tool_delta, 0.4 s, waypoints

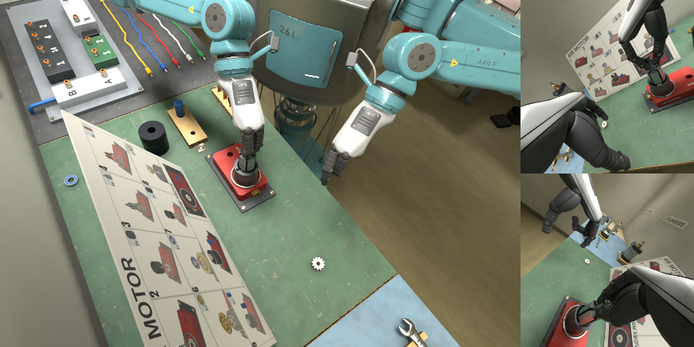R 11 478 373, 0 100 -5, 26 -5 -96, 2, tips 16 37 124, 24 56 126, 6 54 125. L 183 480 337, -1 100 0, 57 0 82, 49, tips 16 -3 125, 15 -89 126, 6 -44 75. Base. Camera 621, 6 84 54, 100 -8 0

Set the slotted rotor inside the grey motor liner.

R501500510500501500498t500513496i498493497m500493497 L500500500500500500477t500485500i500519500m500500501 B500500500
